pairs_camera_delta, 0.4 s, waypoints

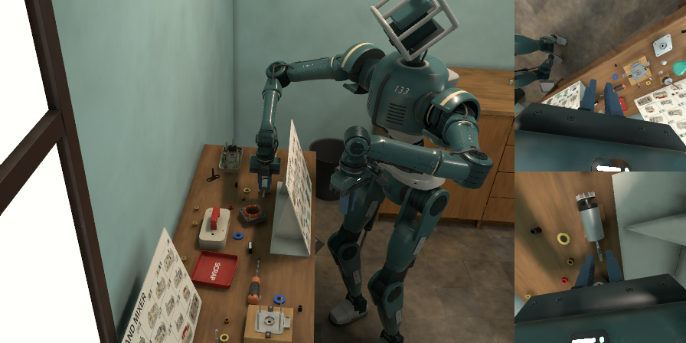R 28 55 2069, -1 81 58, 100 6 -6, 22. L 240 97 1467, -2 82 57, -76 36 -55, 16. Base. Camera 1275, 2 -82 -56

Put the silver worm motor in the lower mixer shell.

R: position x=-3 y=+27 z=+19 rotation rx=-0.4 ry=+0.1 rz=+0.3 | L: position x=+0 y=+0 z=+0 | base forward=+0 left=+0 turn_left=+0.0
